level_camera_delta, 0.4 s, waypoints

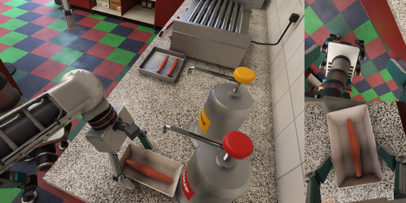R -4 505 223, 46 87 -18, -38 0 -93, 112. L -281 324 677, 0 100 0, 39 0 -92, 144. Camera 540, 5 74 67, 100 -6 0

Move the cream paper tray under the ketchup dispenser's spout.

R434408571500500500500 L500500500
